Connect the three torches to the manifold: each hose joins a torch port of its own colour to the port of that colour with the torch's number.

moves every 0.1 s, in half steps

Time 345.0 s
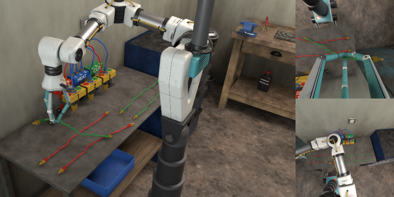C532 R424674480496600493408494461000t500496700i503504699m495504701e475585561

R558410563484502510500
R560412564483502508500
R559414566483502508500e584470604
R559416568483502508500e592474602
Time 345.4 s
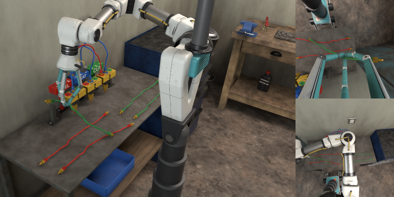C532 R432661490491598484408485463000t500496700i503504699m495504701e487580579

R557418569483502508500e599476598
R560420570485500508500
R559424575485500508500
R557426577487500507500
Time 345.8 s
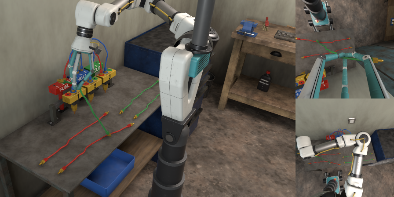C532 R441648501486596476409477466000t500496700i503504699m495504701e503576595

R554434582489498507500
R550438589491498506500
R545446594491496506500
R542452601e618516559
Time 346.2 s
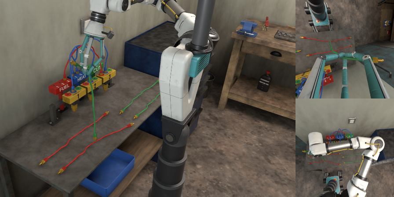C532 R449638515482593470410472466000t500496700i503504699m495504701e521577606

R539462604495496503500e614518549
R533468607497496503500e608518540
R530472610499494502500e602520534
R530476612e599520528
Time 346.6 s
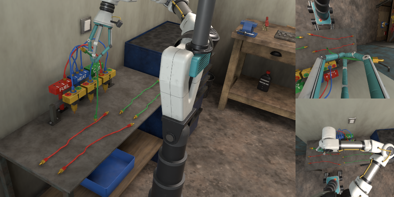C532 R454632532480592466412468465000t500496700i503504699m494504701e538580614

R532480612500496502500e596522523
R534484611500496502500e593524519
R538486608500496502500e592524516
R540488610502496501500
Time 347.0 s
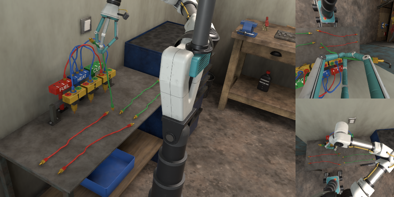C532 R459630551480592465413467463000t500496700i503504699m494504701e552583617

R542490609502496501500
R544492609502496501500
R544494609502496500500
R545496606502496500500
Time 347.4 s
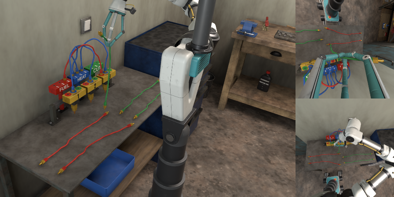C532 R466629569480592465414466461000t500496700i503504699m494504701e564587618

R545496606502496500500
R547496606e563514496
R548496608504496501500
R549496606
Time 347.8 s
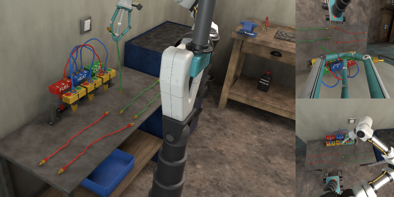C532 R473629586480592465415466460000t500496700i503504699m494504701e574590618

R549496606
R549498606502498500500
R549498606502496500500
R549498606
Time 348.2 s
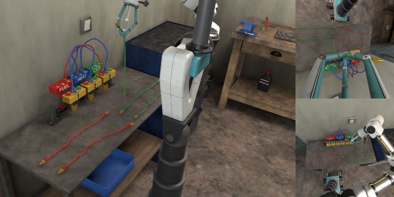C532 R480628603480592466416466458000t500496700i503504699m494504701e580592617

R549498606504496499500
R549498606
R549498606504496501500e516500496
R550498608
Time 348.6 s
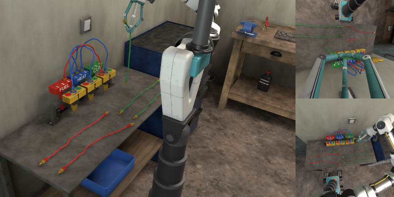C532 R488629621481592466417467456000t500496700i503504699m494504701e583593616

R549498606
R551498605504498499500
R548498602504498499500
R545498596504496499500
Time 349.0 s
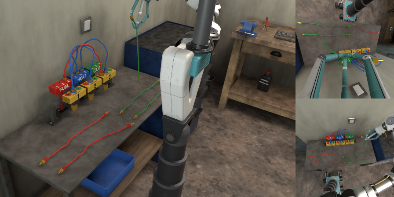C532 R495629638481592467417467454000t500496700i503504699m494504701e583593616

R540498583
R531498565
R522498540
hold
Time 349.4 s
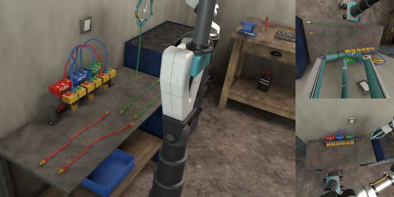C532 R501629651482593467418467453000t500496700i503504699m494504701e580593617

hold
hold
hold
hold
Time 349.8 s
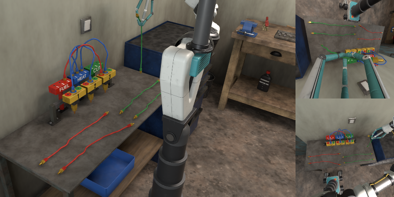C532 R501629652482593468418468453000t500496700i503504699m494504701e580592617

hold
hold
R501494494
hold
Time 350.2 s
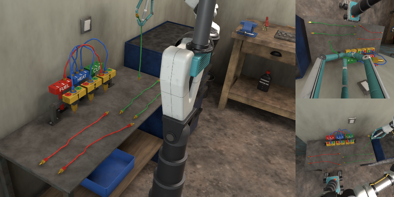C532 R501629652482593468418468453000t500496700i503504699m494504701e580592617

hold
hold
hold
hold
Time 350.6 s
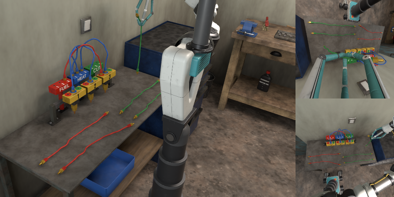C532 R501629651482593468418468453000t500496700i503504699m494504701e580592617

hold
hold
hold
hold
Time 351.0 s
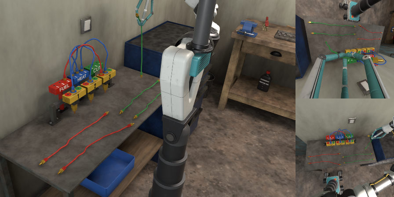C532 R501629651482593468418468453000t500496700i503504699m494504701e580592617

hold
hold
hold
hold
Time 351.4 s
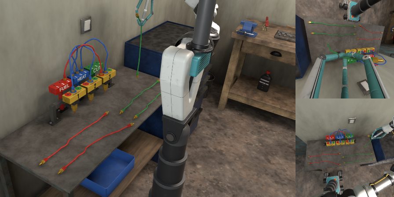C532 R501629651482593468418468453000t500496700i503504699m494504701e580592617

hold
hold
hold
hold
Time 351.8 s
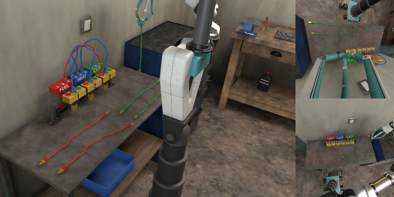C532 R501629651482593468418468453000t500496700i503504699m494504701e580592617

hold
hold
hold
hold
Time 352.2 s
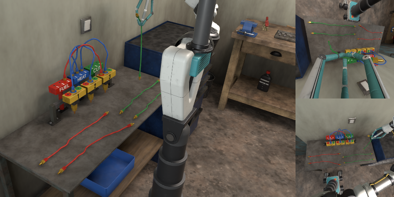C532 R501629651482593468418468453000t500496700i503504699m494504701e580592617

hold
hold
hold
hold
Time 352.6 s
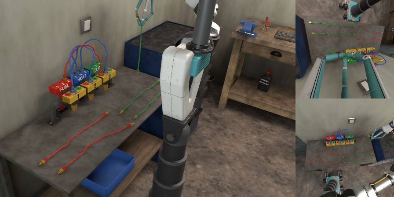C532 R501629651482593468418468453000t500496700i503504699m494504701e580592617

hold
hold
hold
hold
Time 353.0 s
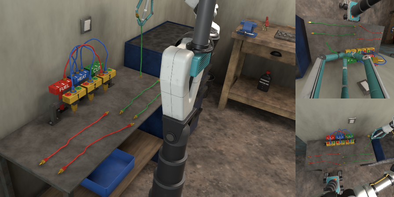C532 R501629651482593468418468453000t500496700i503504699m494504701e580592617

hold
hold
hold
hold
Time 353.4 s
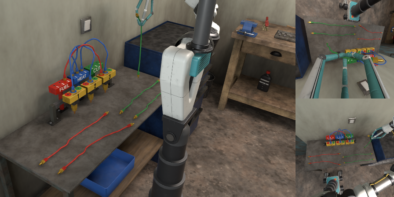C532 R501629651482593468418468453000t500496700i503504699m494504701e580592617

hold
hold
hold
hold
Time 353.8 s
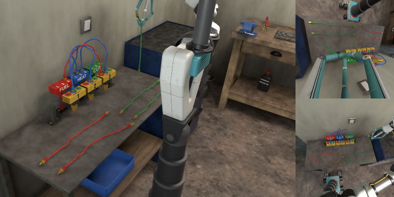C532 R501629651482593468418468453000t500496700i503504699m494504701e580592617

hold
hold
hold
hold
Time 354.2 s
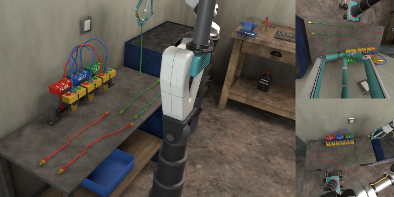C532 R501629651482593468418468453000t500496700i503504699m494504701e580592617

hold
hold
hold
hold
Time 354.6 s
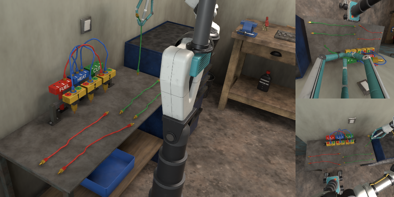C532 R501629651482593468418468453000t500496700i503504699m494504701e580592617

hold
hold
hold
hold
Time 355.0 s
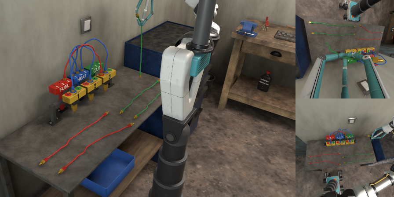C532 R501629651482593468418468453000t500496700i503504699m494504701e580592617

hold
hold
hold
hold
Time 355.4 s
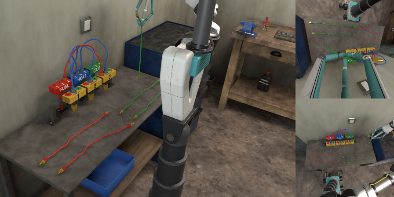C532 R501629651482593468418468453000t500496700i503504699m494504701e580592617

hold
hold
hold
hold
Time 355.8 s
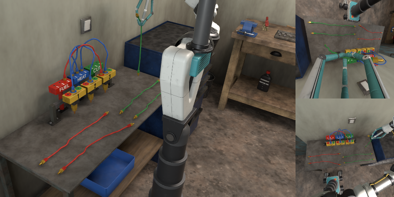C532 R501629651482593468418468453000t500496700i503504699m494504701e580592617

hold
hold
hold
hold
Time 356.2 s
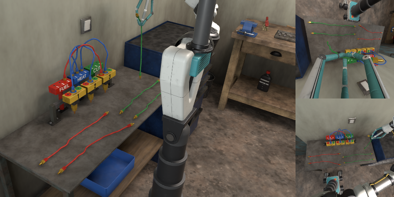C532 R501629651482593468418468453000t500496700i503504699m494504701e580592617

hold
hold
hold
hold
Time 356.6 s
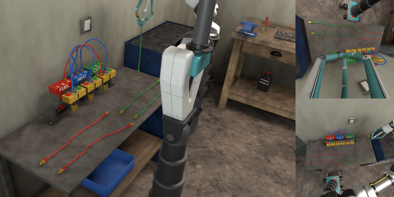C532 R501629651482593468418468453000t500496700i503504699m494504701e580592617

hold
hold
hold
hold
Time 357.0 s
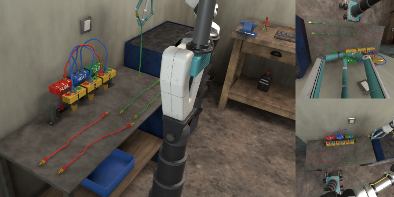C532 R501629651482593468418468453000t500496700i503504699m494504701e580592617

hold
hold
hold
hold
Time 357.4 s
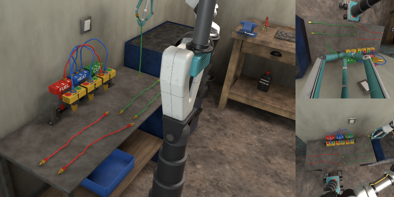C532 R501629651482593468418468453000t500496700i503504699m494504701e580592617

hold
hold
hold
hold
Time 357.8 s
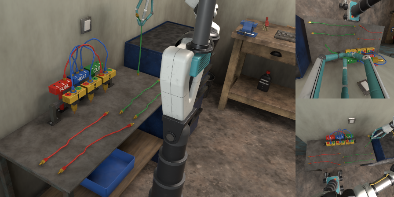C532 R501629651482593468418468453000t500496700i503504699m494504701e580592617

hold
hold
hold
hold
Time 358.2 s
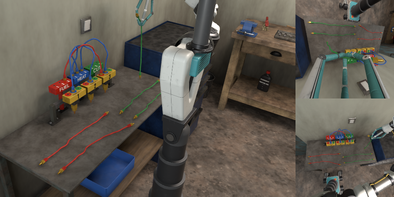C532 R501629651482593468418468453000t500496700i503504699m494504701e580592617

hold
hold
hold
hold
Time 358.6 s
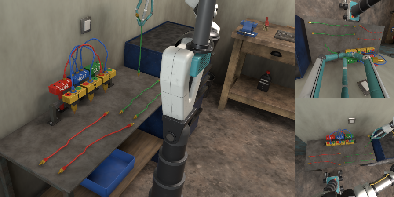C532 R501629651482593468418468453000t500496700i503504699m494504701e580592617

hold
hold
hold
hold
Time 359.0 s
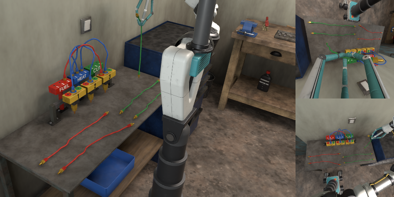C532 R501629651482593468418468453000t500496700i503504699m494504701e580592617

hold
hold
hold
R513508501
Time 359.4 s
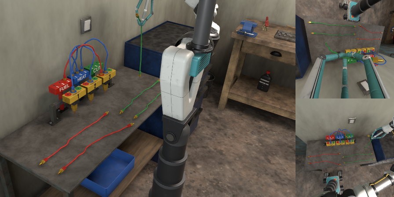C532 R501629651482593468418468453000t500496700i503504699m494504701e580592617

R526524506
R545544516500502500500
R558560519500504500500
R556578512502506500500
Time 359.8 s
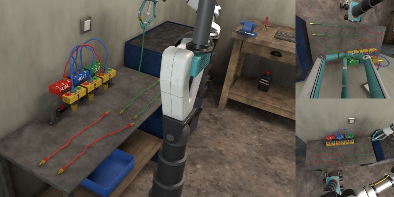C532 R507635654482593468418468454000t500496700i503504699m494504701e584595616

R540590497504506499500
R510592473508504498500
R483590453512504497500
R461586439514504497500
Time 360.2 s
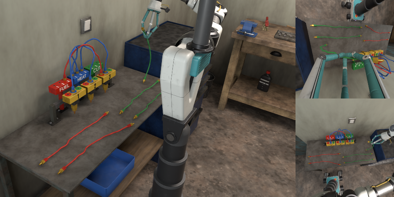C532 R510649652482594471416470455000t500496700i503504699m494504701e593598614

R451584431516504496500
R449582430516502498500
R447582430516502498500
R449582430515502501500
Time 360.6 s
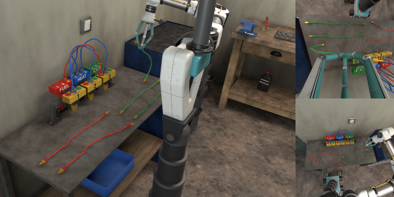C532 R502663643483597480415476454000t500496700i503504699m494504701e596600613

R449584430515502501500
R449584430515502503500
R451586429515502501500
R451584431515500503500e481510508
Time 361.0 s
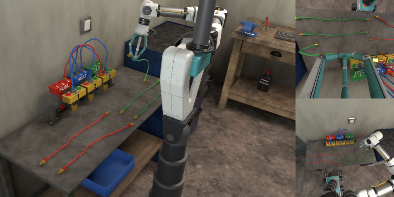C532 R494677633483598488414479453000t500496700i503504699m494504701e594602613

R451586431515500503500e476510510
R451584431515500503500e469512509
R452586433515502503500e463520511
R454588433517500504500e462520511
